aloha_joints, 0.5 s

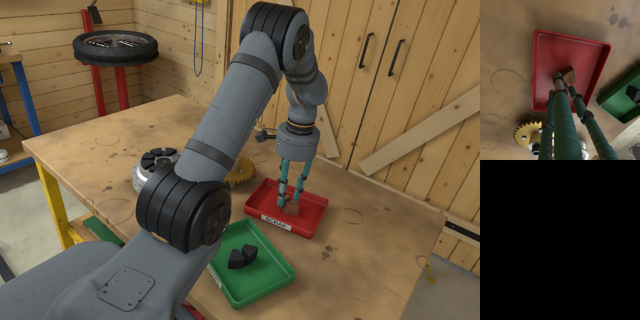R joints -17 10 40 95 -14 53 19, 608 98 899, 0 0 -100, -43 -90 0, 37. Torso joints 755. Camera -22 -221 1443, 67 51 -54, 65 -76 8
[-0.298, 0.166, 0.691, 1.652, -0.250, 0.933, 0.331, 0.29, 0.755]

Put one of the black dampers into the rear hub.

[-0.299, 0.168, 0.687, 1.659, -0.244, 0.924, 0.333, 0.42, 0.755]
